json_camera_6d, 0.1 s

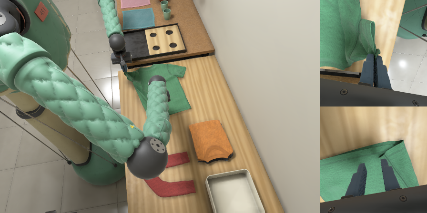R 1 8 1212, 6 55 83, -97 23 -8, 28. L -214 -224 1316, 6 56 83, -100 9 2, 4. Base. Camera 1073, -6 -55 -83
{"right": {"position": [0.001, 0.008, 1.212], "rotation": [0.237, 0.799, -0.553, -0.969, 0.233, -0.080], "gripper": 0.028}, "left": {"position": [-0.214, -0.224, 1.316], "rotation": [0.063, 0.827, -0.559, -0.996, 0.086, 0.015], "gripper": 0.004}, "base": [0.000, 0.000, 0.000]}

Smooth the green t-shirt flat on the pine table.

{"right": {"position": [0.000, 0.008, 1.212], "rotation": [0.237, 0.799, -0.553, -0.969, 0.233, -0.080], "gripper": 0.028}, "left": {"position": [-0.218, -0.222, 1.316], "rotation": [0.070, 0.827, -0.558, -0.996, 0.092, 0.012], "gripper": 0.004}, "base": [0.000, 0.000, 0.000]}
